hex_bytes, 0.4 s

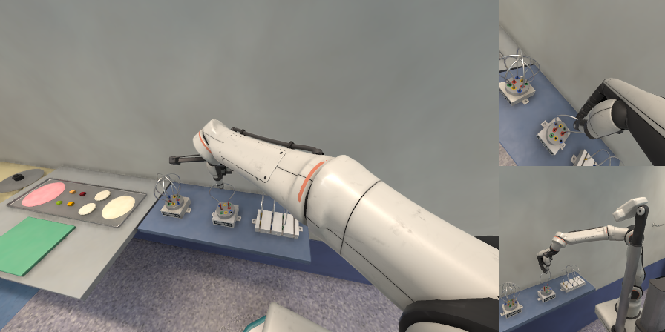R -108 462 466, 1 100 -1, -11 1 99, 0, tips 22 57 177, 23 77 178, 9 63 93, -14 59 83, -31 58 75. Base. Camera 691, 0 63 78, 100 0 0

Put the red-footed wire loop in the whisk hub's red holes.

7F980783E8017FA7A5FFF800800800800800800800800800800800800800800800800800800
